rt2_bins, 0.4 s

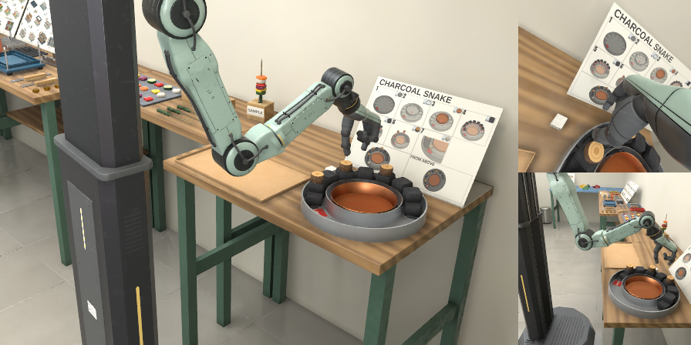R 662 -57 113, 1 3 -100, 100 -6 1, 30, tips 20 22 148, 20 90 150, 8 53 90, -13 48 80. Base. Camera -647 -1196 836, 57 70 -43, 78 -63 3

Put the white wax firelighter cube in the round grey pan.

0 120 172 116 76 131 138 188 128 128 128 128 128 128 128 128 128 128 128 128 128 128 128
